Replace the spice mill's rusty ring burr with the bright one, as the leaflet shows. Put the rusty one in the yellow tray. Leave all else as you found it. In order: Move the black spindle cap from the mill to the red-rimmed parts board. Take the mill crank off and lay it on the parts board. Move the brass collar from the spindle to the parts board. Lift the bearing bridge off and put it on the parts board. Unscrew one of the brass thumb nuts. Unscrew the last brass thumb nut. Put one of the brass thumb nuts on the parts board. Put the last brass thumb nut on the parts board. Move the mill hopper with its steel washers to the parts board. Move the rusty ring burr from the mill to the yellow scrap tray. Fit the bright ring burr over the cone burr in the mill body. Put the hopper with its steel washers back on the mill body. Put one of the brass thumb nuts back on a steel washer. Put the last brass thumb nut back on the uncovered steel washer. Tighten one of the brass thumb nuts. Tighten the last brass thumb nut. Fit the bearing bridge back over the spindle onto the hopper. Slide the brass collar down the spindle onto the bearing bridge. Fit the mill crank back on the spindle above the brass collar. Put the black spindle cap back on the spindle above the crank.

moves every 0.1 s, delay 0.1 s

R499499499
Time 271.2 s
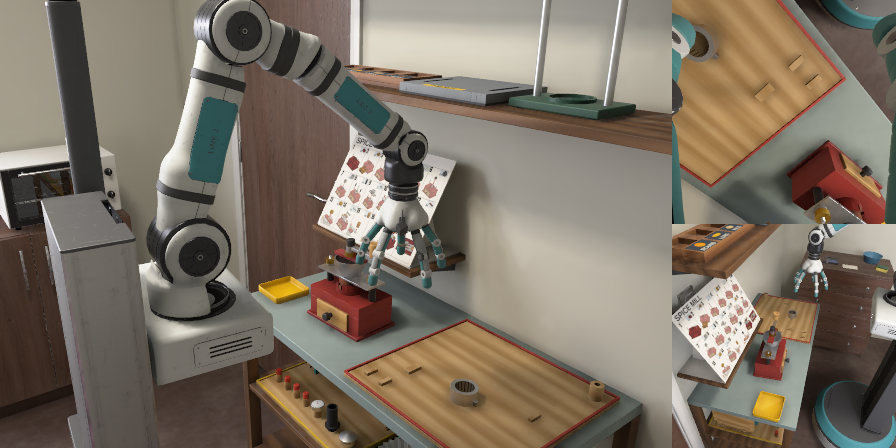C520 R538629541500600500451500587158t500410647i585472647m553573647r447573647l415472647e464510499

R495499504500502500500t500504500i496501500m498497500r502497500l504501500
R489498512500505500500t500507500i493502500m496494500r504494500l507502500
R481496523500508500500t500510500i491503500m494492500r506492500l509503500
R474495533500511500500t500510500i490503500m494491500r506491500l510503500
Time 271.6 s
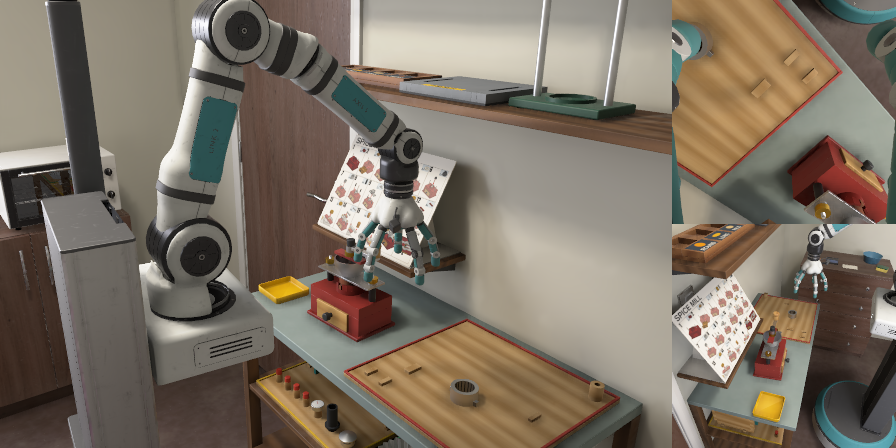C520 R535628545500600500455500589153t500415647i580474647m550568647r450568647l420474647e463510499

R471495538501513500500t500509500i490504500m494491500r506491500l510504500
R470495539501514500500t500507500i490504500m494491500r506491500l510504500
R470495539500514500500t500505500i490504500m493491500r507491500l510504500
R470495539500514501500t500505500i490503500m493491500r507491500l510503500
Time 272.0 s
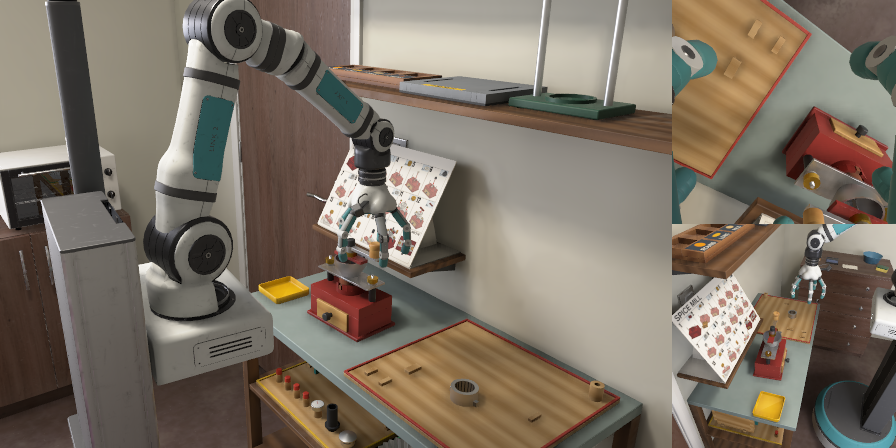C520 R522626562501600499474501597129t500426647i568478647m542558647r458558647l432478647e460510502

R470495539501514501500t500506500i489503500m493491500r507491500l511503500
R470495539501514500500t500507500i489503500m494492500r506492500l511503500
R470495539501514500500t500508500i496501500m497497500r503497500l504501500
R470495539501514500500t500509500i496501500m497497500r503497500l504501500
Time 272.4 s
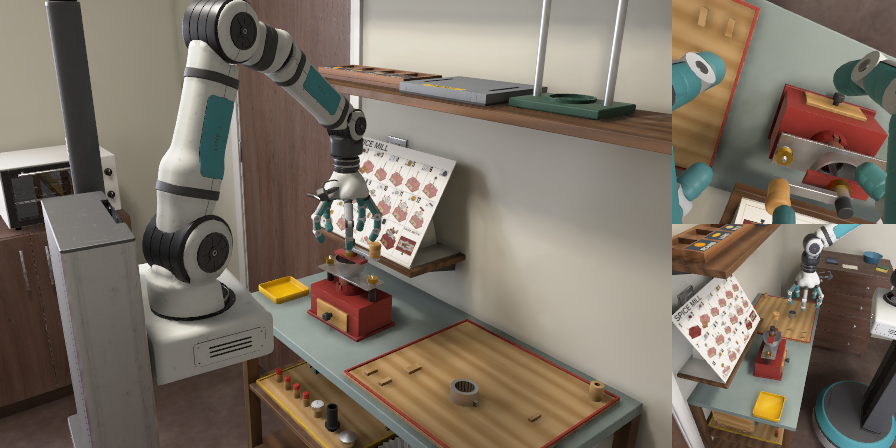C520 R509625581501600499496501600107t500434647i556482647m535548647r465548647l444482647e458511508

R470495538501513501500t500509500
R471494538501513501500t500503500i490503499m494491499r506491499l510503499
R475495532501512500500t500519497i469510492m481473492r519473492l531510492
R481496523501509500500t500501500i500500499m501500500r499500500l500500499
